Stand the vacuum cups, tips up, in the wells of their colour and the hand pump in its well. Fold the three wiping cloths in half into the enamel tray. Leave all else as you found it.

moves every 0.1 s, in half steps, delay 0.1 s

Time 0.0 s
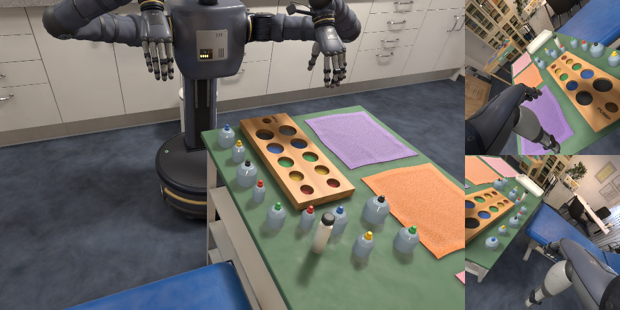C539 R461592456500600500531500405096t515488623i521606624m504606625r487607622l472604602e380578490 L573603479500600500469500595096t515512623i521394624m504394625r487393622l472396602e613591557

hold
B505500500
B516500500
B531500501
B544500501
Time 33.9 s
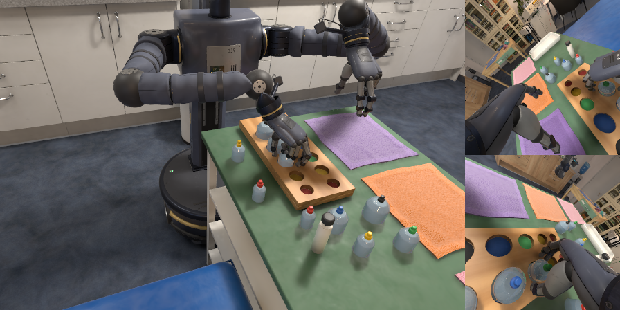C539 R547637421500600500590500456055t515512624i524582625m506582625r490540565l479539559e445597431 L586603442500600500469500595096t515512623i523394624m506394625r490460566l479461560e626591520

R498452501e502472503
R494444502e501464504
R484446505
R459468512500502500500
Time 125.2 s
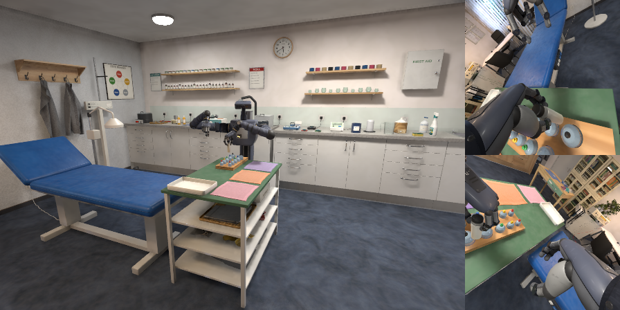C514 R438593829500600500501500400057t515511624i524583625m506583625r490540566l479539560e391577910 L489615817500600500596500528021t515470624i524434625m507435625r490458556l478459551e586590803

R495500505 L485500506500504500500 B500500507
R495500505 L487500506 B500500506
R497500504500502500500 L491500505500502500500 B500500504
R497500504 L494498503500502500500 B500500503
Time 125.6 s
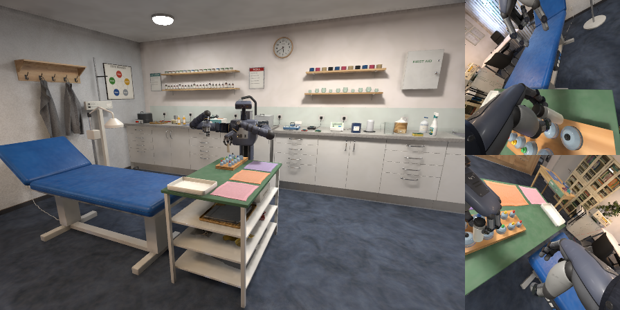C514 R439593828500600500502500400057t515511624i524583625m506583625r490540566l479539560e391578909 L488615817500600500596500528021t515470624i524434625m507435625r490458556l478459551e586590804

R497500506 L494498503
R495500505500502500500 L494500503500502500500
R495500505 L496500503
hold
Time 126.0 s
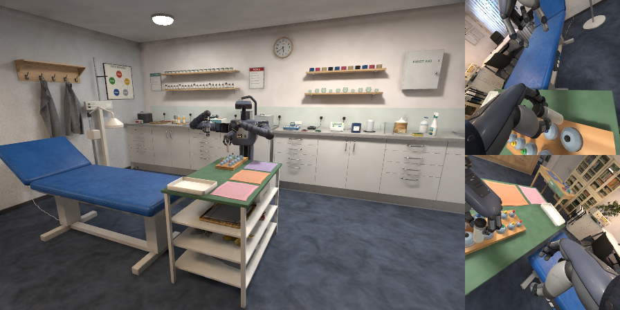C514 R439593829500600500501500400057t515511624i524583625m506583625r490540566l479539560e391578909 L487615818500600500596500527021t515470624i524434625m507435625r490458556l478459551e585590804

hold
L507500509
L512500520
L518500531
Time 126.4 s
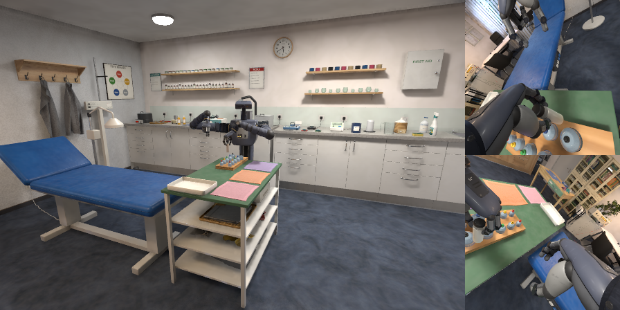C514 R439593829500600500501500400057t515511624i524583625m506583625r490540566l479539560e391578909 L487615819500600500596500526021t515470624i524434625m507435625r490458556l478459551e585590804

L527500540
L534502545
L543504544
L552508535500502500500
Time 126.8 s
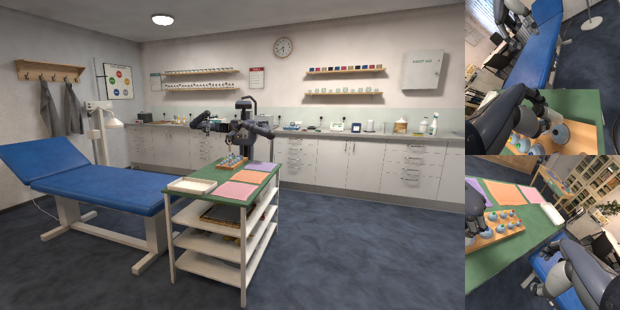C514 R438593829500600500501500400057t515511624i524583625m506583625r490540566l479539560e391578909 L493615827500600500596500527021t515470624i524434625m507435625r490458556l478459551e588590804

L558510522500506500500
L559510508502506500500
L559512500500506498500
L551516497500506498500
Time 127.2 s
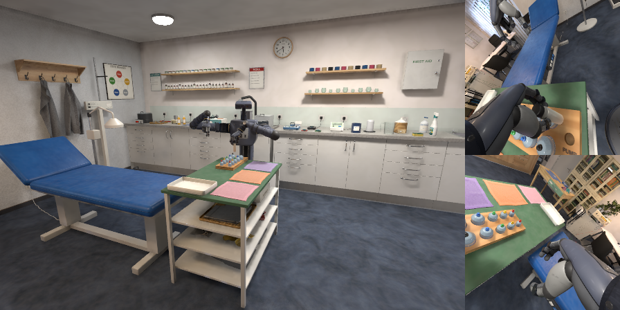C514 R439593829500600500501500400057t515511624i524583625m506583625r490540566l479539560e391578909 L505617832499600500597501524021t515470624i524434625m507435625r490458556l478459551e599593806

L537516497500504500500
L522522499
L510526499
L504530499
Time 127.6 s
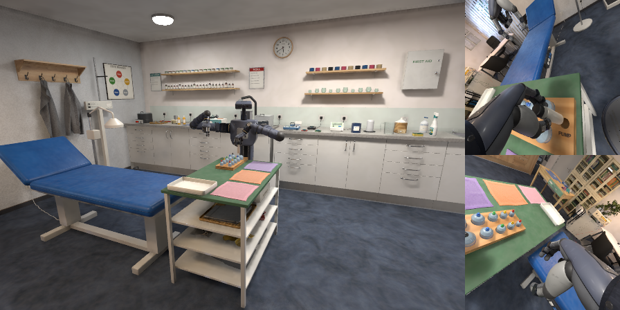C514 R439593829500600500501500400057t515511624i524583625m506583625r490540566l479539560e391578909 L513621831500600500598500521021t515470624i524434625m507435625r490458556l478459551e610596809

L500528500
L500526500t501487497i499508498m499506498
L500520500
L500510500
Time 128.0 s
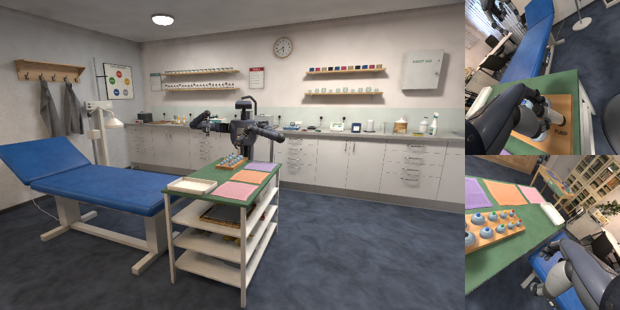C514 R439593829500600500501500400057t515511624i524583625m506583625r490540566l479539560e391578909 L514628831500600500598500521021t515470624i524434625m506435625r490458556l478459551e611600810

hold
L500500500
hold
L500502500
L502506500
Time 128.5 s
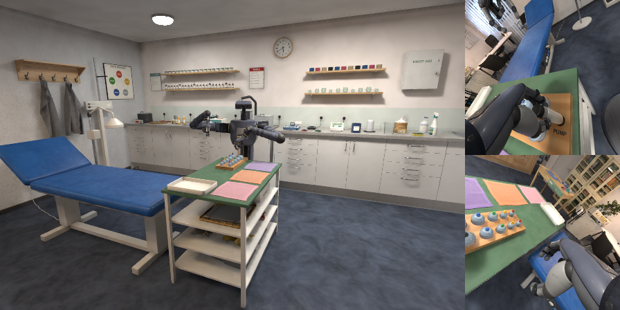C514 R439593829500600500501500400057t515511624i524583625m506583625r490540566l479539560e391578909 L514629831500600500598500521021t514471624i524434625m506436625r490458556l478459551e612601810

L502512500
L502516500
L502518500
L500516500
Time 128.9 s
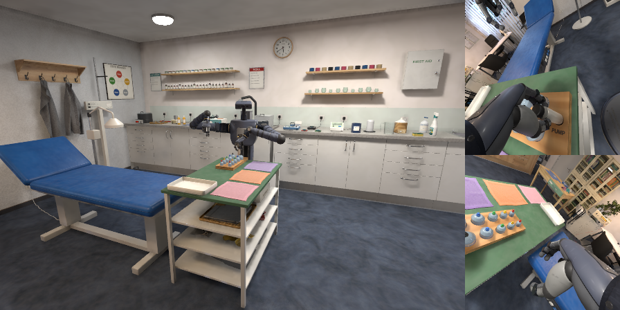C514 R439593829500600500501500400057t515511624i524583625m506583625r490540566l479539560e391578909 L514632831500600500598500521021t514471624i524434625m506435625r490458556l478459551e612603811

L500514500
L500508500
hold
hold
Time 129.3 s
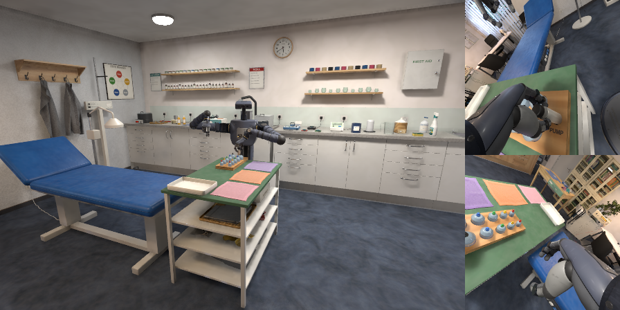C514 R439593829500600500501500400057t515511624i524583625m506583625r490540566l479539560e391578909 L514634831500600500598500521021t514471624i524434625m506436625r490458556l478459551e613605812

Lt501493498i499504499m500503499
Lt500499500i500501500m500501500
Lt500501500i500498500m500498500
Lt500502500i500497500m500497500
Lt500503500i500496500m500496500
Lt500508500i500493500m500493500r500501502l500501501
Li500495500r501503503l501503503
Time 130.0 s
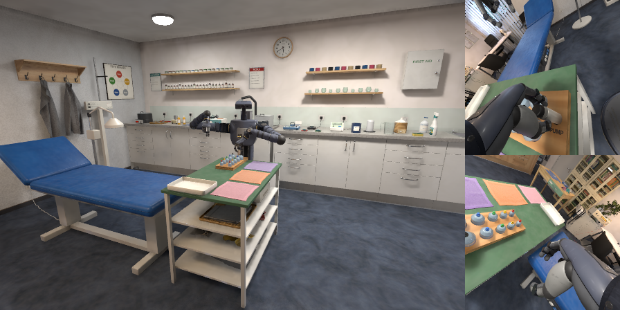C514 R439593829500600500501500400057t515511624i524583625m506583625r490540566l479539560e391578909 L514634831500600500598500521027t514473625i524431625m506432625r490458556l478459551e613605812

Lt501505500r500501506l501502505
Lr500501504
hold
Lr500500502l500500502
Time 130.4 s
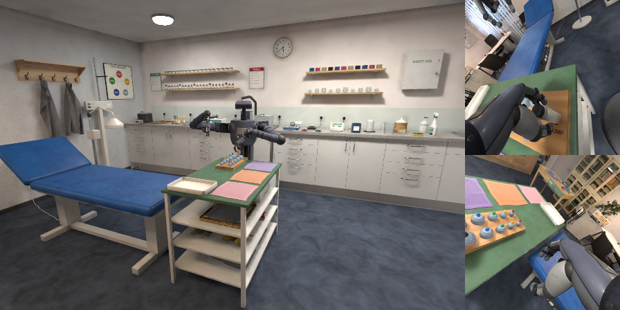C514 R439593829500600500501500400057t515511624i524583625m506583625r490540566l479539560e391578909 L514634831500600500598500521039t515480625i524426625m506427625r490460561l478461555e613605812

Lr500500502
Lr500500502
Lr500500502l501500502
Lr500500502
L500496500r500500502
R502500500 L500486500l500500501
R504502499 L500472500e499476494
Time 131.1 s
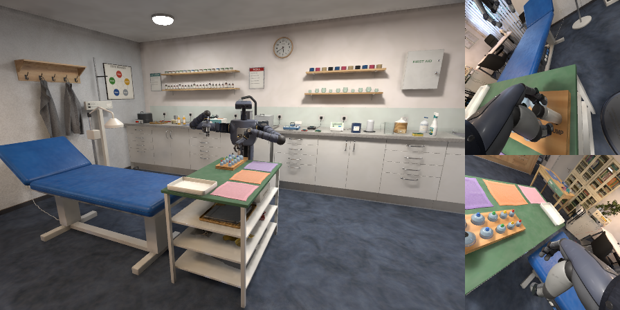C514 R439593829500600500501500400057t515511624i524583625m506583625r490540566l479539560e391578909 L514634831500600500598500521039t515480625i524426625m506427625r490460566l479461559e613604812

R504502497 L500458500
R504502497 L502450500
R506502499 L502446500
R517506494 L509452491500498500500i500499500m500499500
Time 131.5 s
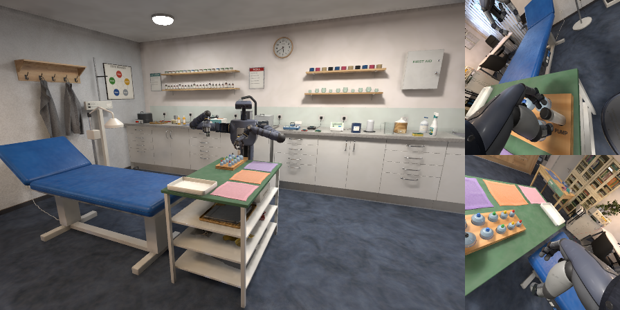C514 R439593828500600500501500400057t515511624i524583625m506583625r490540566l479539560e391578909 L514626831500600500598500521039t515480625i524426625m506427625r490460566l478461559e612598810

R532512486500502500500 L523468479500494500500
R550518476500506500500 L539486465502488500500t500502500i500498500m500498500
R564522470500506500500 L553500452500486500500
R573524469500506500500 L557506447500484500500t500503500i500498500m500497500
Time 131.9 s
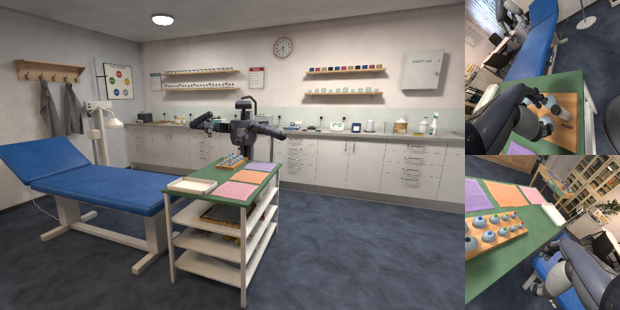C514 R446596825500600500499500400057t515511624i524583625m506583625r490540566l479539560e392577902 L519618827500600500597500526041t515481625i524425625m506425625r490460566l478461559e617594812

R573526469500508500500 L559506447500484500500
R571526469498508500500e528480427 L557506447500484500500t500502500i500498500m500497500
R568526471498506500500e531484429 L557508447500482500500t500502500
R570524471500506500500 L559506447500482500500t500503500i500497500m500498500
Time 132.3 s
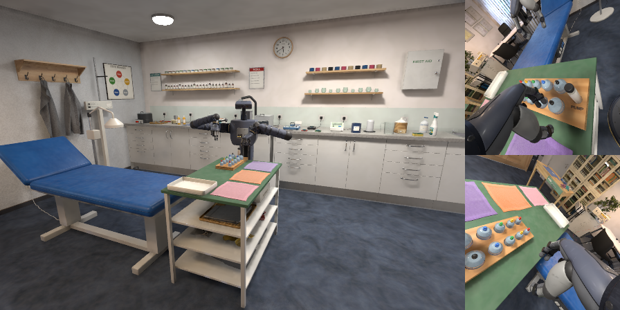C514 R462602818500600500493500400057t515511624i524583625m506583625r490540566l479539560e397574885 L532620815500600500593500537046t515483625i524423625m506422625r490460566l478461559e631596821

R571524469500506500500 L559506447500482498500t500502500
R569526469500506500500 L557508447500484498500t500502500i500497501m500498500
R569528469500506500500 L557508447500484500500
R569528469498508500500 L557508447498482500500t500503500i500498500m500498500
